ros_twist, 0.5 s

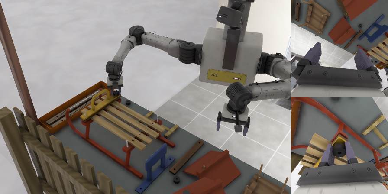R 228 -618 203, 0 0 -100, -43 90 -1, 32. L 599 63 436, 0 0 -100, 0 -100 0, 94. Base. Camera 1547 21 1298, -75 -26 -62, -31 95 -2

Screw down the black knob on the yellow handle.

right_twist: {linear: {x: 0.002, y: -0.001, z: 0.000}, angular: {x: 0.01, y: 0.00, z: -2.13}}
right_gripper: {position: 0.023}
left_twist: {linear: {x: 0.000, y: 0.000, z: 0.000}, angular: {x: 0.00, y: 0.00, z: 0.00}}
left_gripper: {position: 0.094}
cmd_vel: {linear: {x: 0.000, y: 0.000}, angular: {z: 0.000}}
